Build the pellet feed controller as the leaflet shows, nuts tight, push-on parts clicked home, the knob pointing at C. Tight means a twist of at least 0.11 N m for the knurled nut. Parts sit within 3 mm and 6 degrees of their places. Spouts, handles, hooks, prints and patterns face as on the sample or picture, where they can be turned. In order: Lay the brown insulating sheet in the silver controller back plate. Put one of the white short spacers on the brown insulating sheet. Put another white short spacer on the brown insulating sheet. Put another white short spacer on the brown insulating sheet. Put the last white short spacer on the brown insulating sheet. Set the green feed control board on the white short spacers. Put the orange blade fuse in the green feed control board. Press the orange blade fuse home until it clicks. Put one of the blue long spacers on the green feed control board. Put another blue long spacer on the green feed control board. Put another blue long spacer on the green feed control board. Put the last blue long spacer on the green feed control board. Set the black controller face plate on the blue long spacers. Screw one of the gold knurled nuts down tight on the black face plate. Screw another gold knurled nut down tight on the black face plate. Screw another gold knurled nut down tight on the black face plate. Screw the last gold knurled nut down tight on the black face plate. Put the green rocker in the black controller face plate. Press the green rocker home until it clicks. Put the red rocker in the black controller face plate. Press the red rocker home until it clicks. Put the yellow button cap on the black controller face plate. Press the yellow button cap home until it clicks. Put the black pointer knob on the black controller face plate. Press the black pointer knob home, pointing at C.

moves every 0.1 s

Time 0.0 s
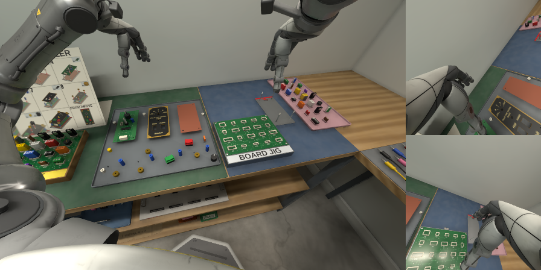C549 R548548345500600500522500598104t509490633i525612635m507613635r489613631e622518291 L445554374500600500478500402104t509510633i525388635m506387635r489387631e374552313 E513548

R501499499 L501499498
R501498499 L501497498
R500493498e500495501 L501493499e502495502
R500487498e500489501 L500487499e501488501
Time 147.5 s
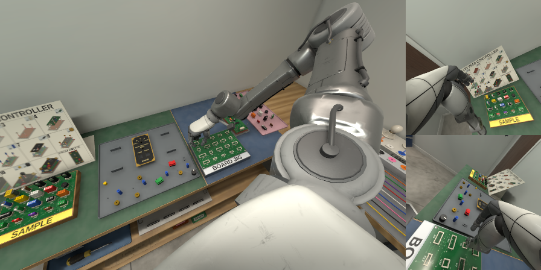C549 R494633350496600500404496472009t516532634i516569636m507547580r489544571e585528354 L351554274500600500563500423104t509510633i525388635m506387635r489387631e355552181 E461548

R474503466499478500500
R476510468499480500500
R482516476499484501500
R490521486500491501500
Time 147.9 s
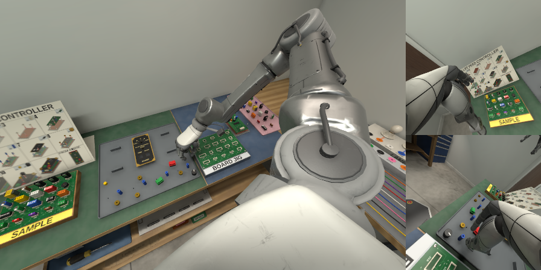C549 R484638337497600498416496446009t516532634i516569636m507547580r489544571e570532362 L351554274500600500563500423104t509510633i525388635m506387635r489387631e355552181 E461548

R497517493
R500508498500499500500
hold
R501499499
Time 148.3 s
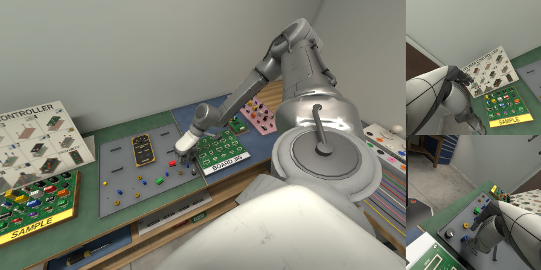C549 R483643336497600498418496443009t516532634i516569636m507547580r489544571e567536363 L351554274500600500563500423104t509510633i525388635m506387635r489387631e355552181 E461548

hold
R501504499
R500512500
R500516500
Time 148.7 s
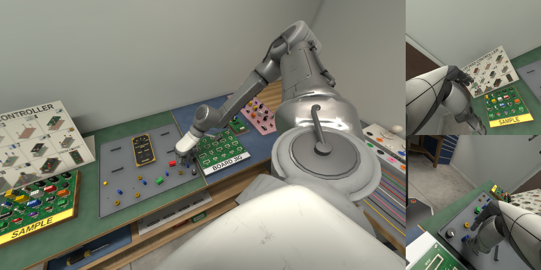C549 R483645336497600498418496443009t516532634i516569636m507547580r489544571e567538363 L351554274500600500563500423104t509510633i525388635m506387635r489387631e355552181 E461548

R501515500
R501512500
R501509499
R501506499
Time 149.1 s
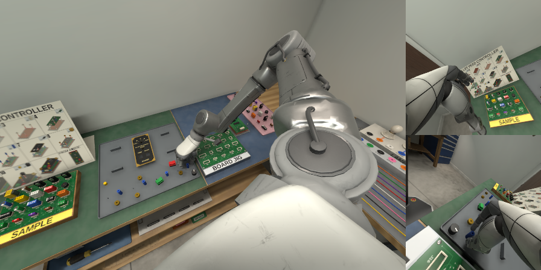C549 R483651336497600498418496443009t516532634i516569636m507547580r489544571e566543364 L351554274500600500563500423104t509510633i525388635m506387635r489387631e355552181 E461548

hold
hold
hold
Rt500503500i500496500
Rt501504500i501495500
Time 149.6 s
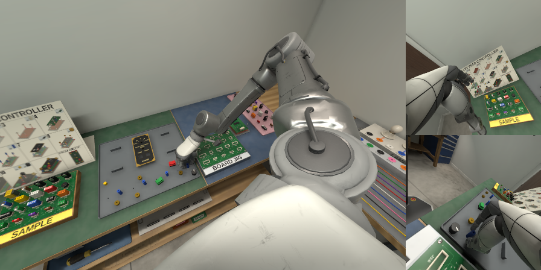C549 R483652336497600498418496443007t516533634i516567636m507547580r489544571e566544364 L351554274500600500563500423104t509510633i525388635m506387635r489387631e355552181 E461548

Rt501504500i501495500
Rt501504500i501494500
Rt500504500i500495500
Ri500494500
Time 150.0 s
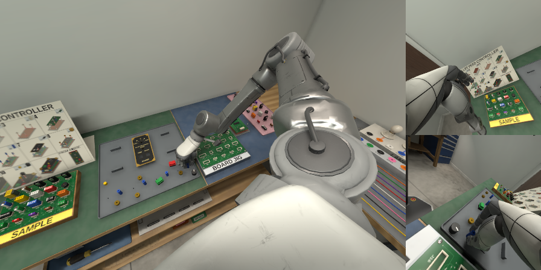C549 R483651336497600498418496443002t516537635i517562636m507547580r489544571e566544364 L351554274500600500563500423104t509510633i525388635m506387635r489387631e355552181 E461548

Rt500503499i500496498m500500499r500500499
Rt500507498i501493497m500500496r500500497
Rt500507498
Rt501509498i502491498r500500497
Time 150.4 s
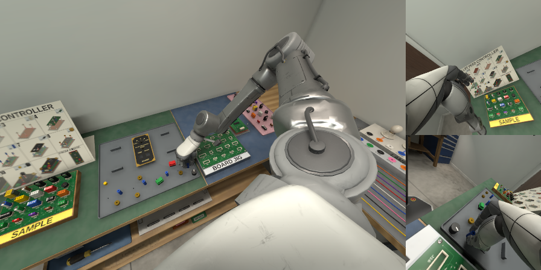C549 R483652336497600498418496443001t516537634i517561635m507547577r489544569e566544364 L351554274500600500563500423104t509510633i525388635m506387635r489387631e355552181 E461548

Rt501509498m500500497r500500497
Rt500509498i501491498m500500497r500500497
Rt501508498i501491497m500500497r500500497
Rt501508498m500500497r500500497
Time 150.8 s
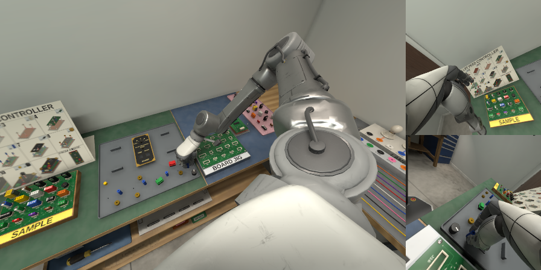C549 R483651336497600498418496443001t516538635i517561636m507547574r489544565e566544364 L351554274500600500563500423104t509510633i525388635m506387635r489387631e355552181 E461548

hold
R501500500t500508497m500500497r500501498
hold
hold
R501495500t500508498m500501499r500501499
